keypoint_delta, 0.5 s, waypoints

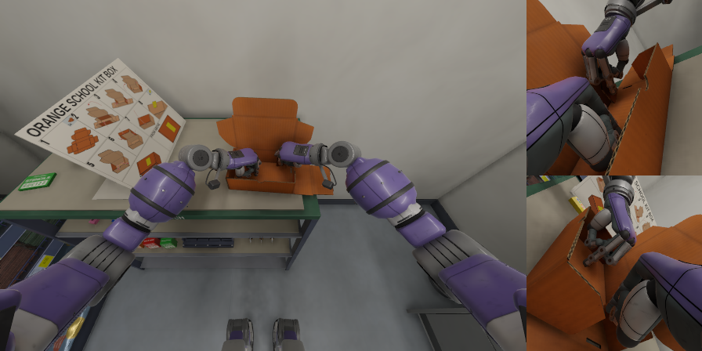R 66 464 420, -24 86 44, -91 -36 21, 0, tips 21 44 80, 17 48 125, 6 43 75, -10 40 66. L -29 482 387, 28 95 16, -82 32 -47, 0, tips 22 -44 81, 17 -48 125, 6 -44 75, -10 -40 66. Base. Head 0 52. Camera 1384, 0 79 62, 100 0 0

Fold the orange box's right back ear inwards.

R499465482501501500501501499t500500500i500501500m500500500r501500500 L501509502497500498498501498t500500500i498493502m500500500r500500500 B500500500 E501499
